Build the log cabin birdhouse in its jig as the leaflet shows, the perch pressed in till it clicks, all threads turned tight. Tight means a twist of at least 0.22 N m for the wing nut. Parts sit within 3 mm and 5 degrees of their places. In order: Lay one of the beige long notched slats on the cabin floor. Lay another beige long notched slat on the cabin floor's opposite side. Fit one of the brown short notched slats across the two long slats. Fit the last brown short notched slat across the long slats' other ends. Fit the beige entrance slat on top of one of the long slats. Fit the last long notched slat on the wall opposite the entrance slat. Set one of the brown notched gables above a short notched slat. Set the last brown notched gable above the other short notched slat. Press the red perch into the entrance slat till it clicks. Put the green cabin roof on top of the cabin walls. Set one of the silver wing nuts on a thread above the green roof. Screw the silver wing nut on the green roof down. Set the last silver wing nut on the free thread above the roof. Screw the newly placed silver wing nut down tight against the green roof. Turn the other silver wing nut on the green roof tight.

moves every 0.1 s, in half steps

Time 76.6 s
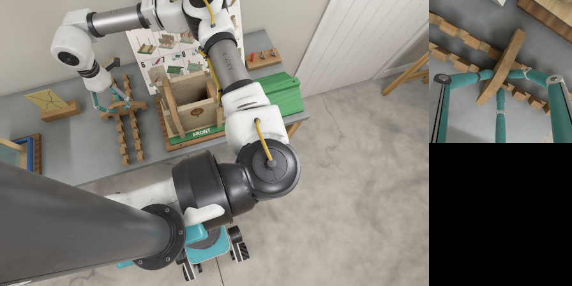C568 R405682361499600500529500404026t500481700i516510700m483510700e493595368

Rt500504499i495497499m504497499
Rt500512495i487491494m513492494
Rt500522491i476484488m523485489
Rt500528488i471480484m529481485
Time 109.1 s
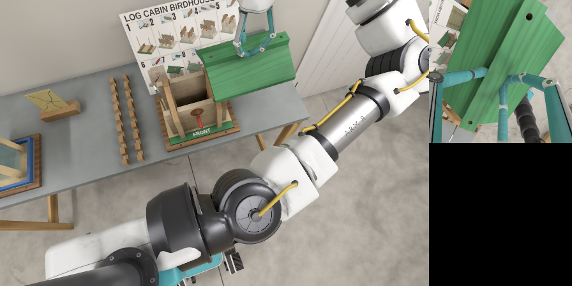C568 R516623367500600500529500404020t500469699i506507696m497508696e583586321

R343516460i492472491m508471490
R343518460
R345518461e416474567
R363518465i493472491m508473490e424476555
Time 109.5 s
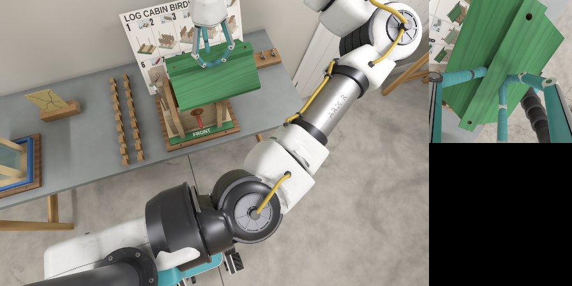C568 R494626362501600500529500404019t500468699i506507696m496507696e570581333

R388516469
R428510479
R462504487
hold
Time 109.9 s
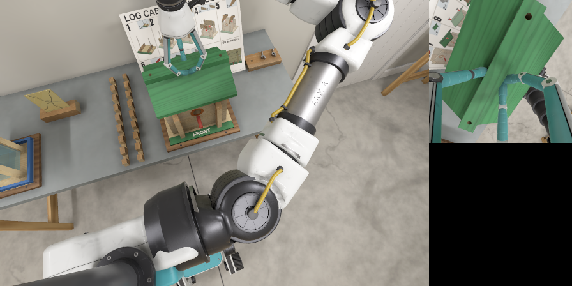C568 R476630358501600500529500404019t500468699i506507696m496507696e560578340

hold
hold
R500496496
R499500493501502498500i494473491
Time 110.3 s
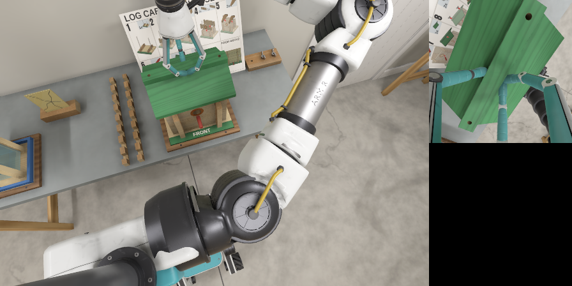C568 R476630357500600500529500404019t500468699i506507696m496507696e560578340

R500504491501506498500
R499506493
R500508496
R500508496t499541485m509473490
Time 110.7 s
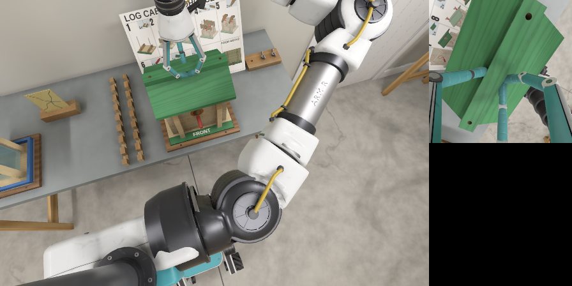C568 R476631357501600500526500404019t500468699i506507696m496507696e560579340

R500508496
R497508496
R497508496
R497508496t499541485i495473492
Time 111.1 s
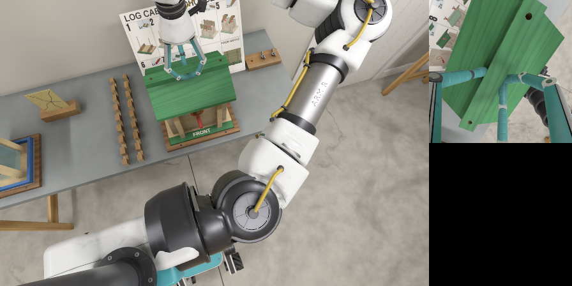C568 R476633357501600500526500403019t500468699i506507696m496507696e560580340

R497508496
hold
R499500497
hold
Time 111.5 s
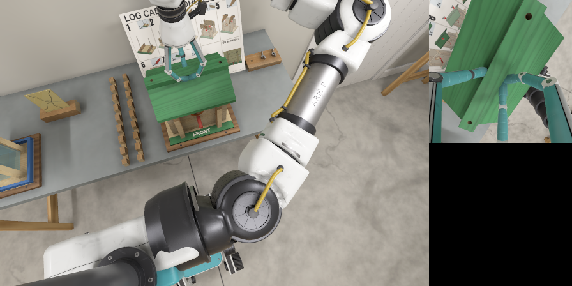C568 R476635357501600500526500403019t500468699i506507696m496507696e560580340

hold
hold
R497514496
R497530496
R497540496
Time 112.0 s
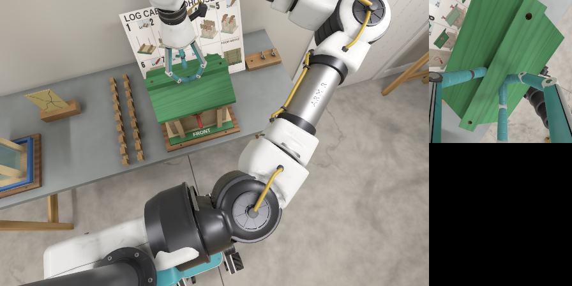C568 R476637357501600500526500403020t500468699i506507696m497507696e561581340

R499536497
R500524496
hold
hold
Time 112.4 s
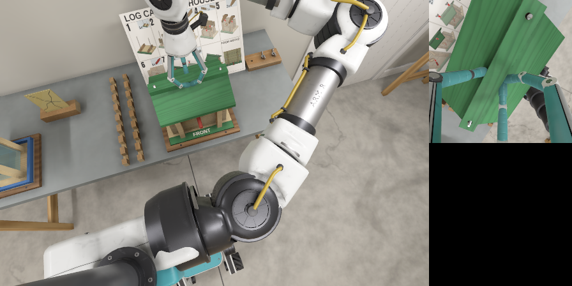C568 R476642357501600500526500403020t500468699i506507696m497507696e561583340

hold
Rt499532490i493485495m511485493
Rt500511498i499493499m502493499
Rt500499500i501500500m499500500
R499492497t500498500i501500500
R500472500t500498500i502500500m498500500
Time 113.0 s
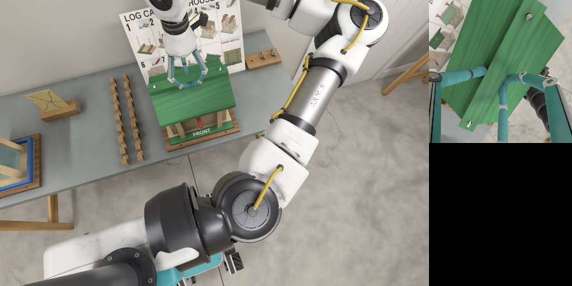C568 R477642357501600500526500403024t500466699i507508697m496508696e562583340

R504450505501496498500t500498500i502500500m498500500
R518442518501486498500t500495500i508503501m492503501
R536450534500474500500t500489500i521510502m478509502
R563466562500458500500i522510502m476510502e541502472
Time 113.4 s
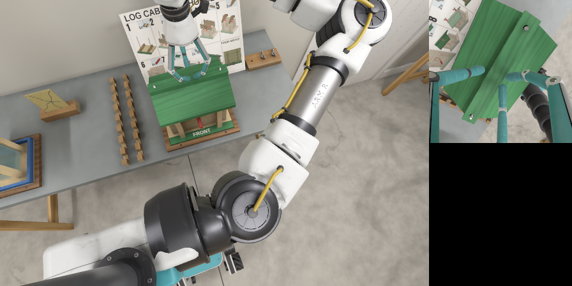C568 R479635359501600500532500405039t500460699i516512698m487512697e562582339

R588480583500442500500t500495501m481507502
R603492598500432500500t500501501i507503501
R609500603500428500500t500503501i503501501
R609516603502428501500t500504500
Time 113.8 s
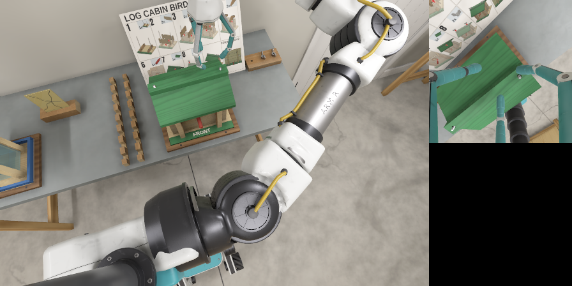C568 R492633372501600500558499419066t500456700i532519699m468519699e569584335

R605532601503430499500t500504500m499501500
R600556594503432499500t500504500
R594576589503436499500
R588590586503440499500
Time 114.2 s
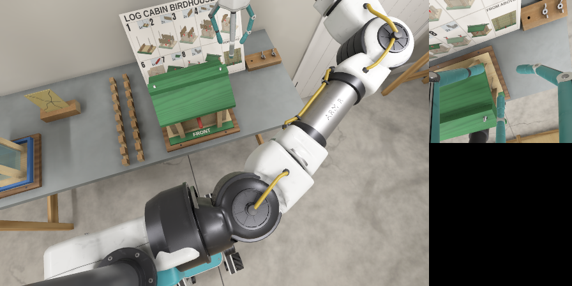C568 R509639389500600500585500447064t500461700i533519700m467519699e574589332

R588596583503442499500e514530491
R586596582503442499500e505524498
R587596581503442499500
R585596580503442499500
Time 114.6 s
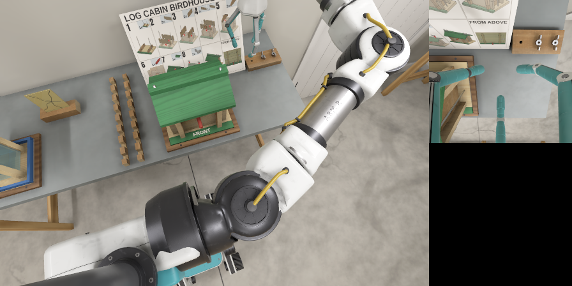C568 R524655403500600500597500478064t500462700i533519700m467519699e575593331

R587596581503442499500
R584598581503442499500
R581596578502446501500
R566584563503454499500
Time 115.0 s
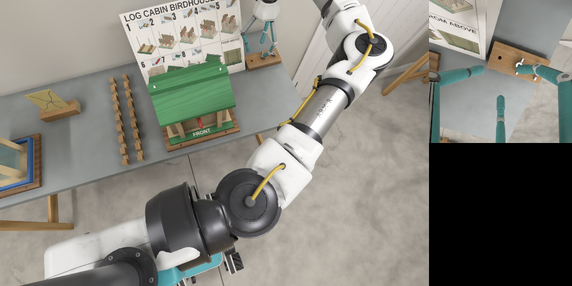C568 R540673419499600499599501514064t500462700i533519700m467519699e572599335

R549568545503466499500
R528542524503480499500
hold
hold
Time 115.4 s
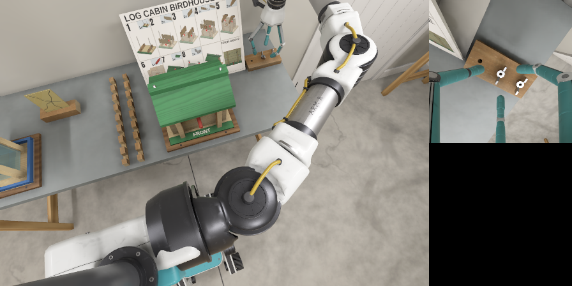C568 R546683425499600500596501528064t500462700i533519700m467519699e568602338

hold
hold
R497506496t500504500i497498500m502498500
R496516495501500498500t500509500i492496500m507496500
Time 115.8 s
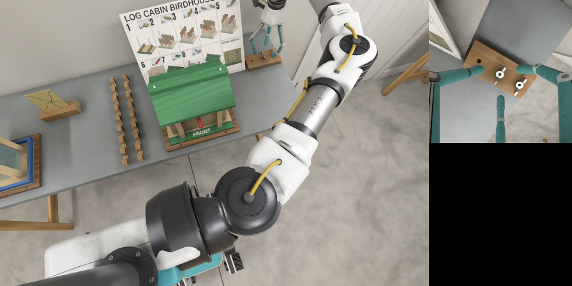C568 R546683425499600500596501528063t500462700i533519700m467519699e568602337

R496526494t500513500i489494500m510494500
R496528495t500506500i490494500m510494500
R497530496t500506500i495497500m504497500
R497528496t500502500i499499500m500499500
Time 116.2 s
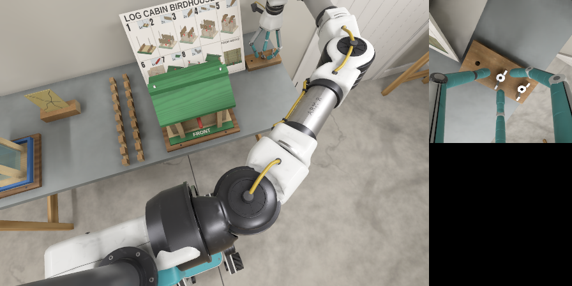C568 R546687425500600500596500528040t500473700i522513700m477513699e568604338

Rt500509498i493496498m506496498
R499508497t500502500i499499500m502499500
hold
Rt500497501i503502501
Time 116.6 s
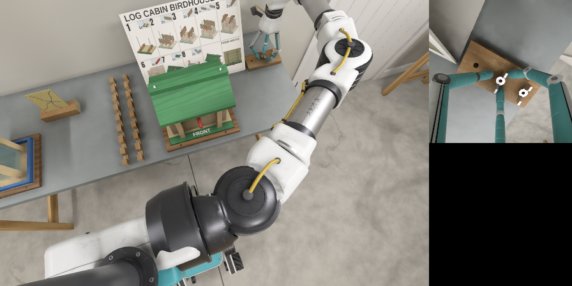C568 R546691425500600500596500528032t500478700i519511700m480511699e568605338

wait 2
Rt500505500i496497500m504498500
hold
Rt500506500i495497500m504498500
Rt500506500i495498500m504498500
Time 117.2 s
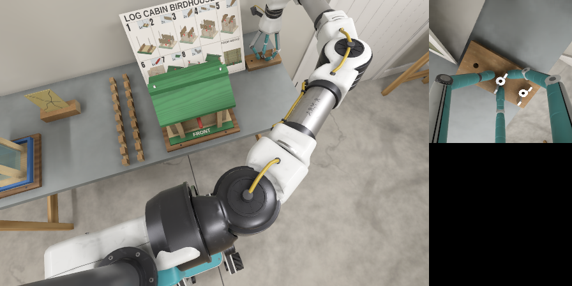C568 R546691425500600501596500528024t500482700i516509700m483509699e568605338

Ri495498500m504498500
Rt500506500i495497500m504498500
Rt500506500i496497500m504498500
Rt500501500i500499500m504497500
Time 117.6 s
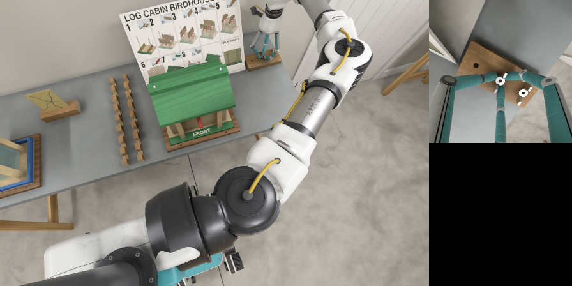C568 R546691425500600500596500528015t500487700i511507700m487508700e568605338

Rm504497500
Rm505496500
Rt500502499i499499499m501499499
Rt500508497i492496497m506496497
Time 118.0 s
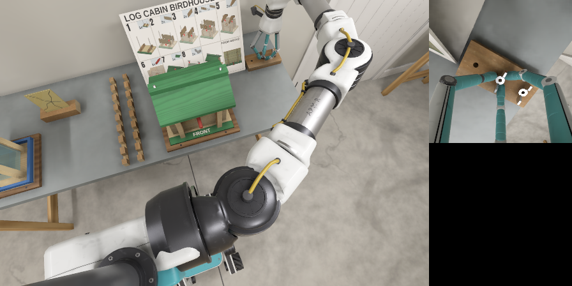C568 R546691425500600500596500528014t500486700i512507700m489507700e568605338

Rt500513496i487492495m511493495
Rt500515495i484490494m516490494
R496484494i486490494m516489493
R495460493500502500500
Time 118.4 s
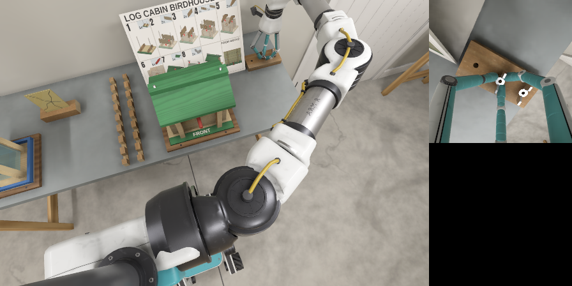C568 R546691425500600500596500528011t500489699i509506699m490507699e568605338

R486428479t500509497i491494496m511491495
R469402459500506500500
R454392436500508500500m510491496
R439394417498512499500
